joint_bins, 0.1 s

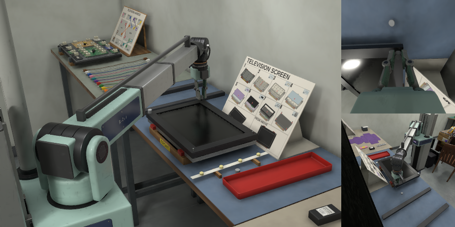R joints -42 90 241 241 0 -90 -48, 756 626 897, 0 0 -100, 100 0 0, 17. Torso joints 631. Base. Camera -118 -1017 1632, 37 84 -40, 90 -43 -6

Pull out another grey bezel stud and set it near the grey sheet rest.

125 129 131 131 128 127 131 0 128 128 128 128
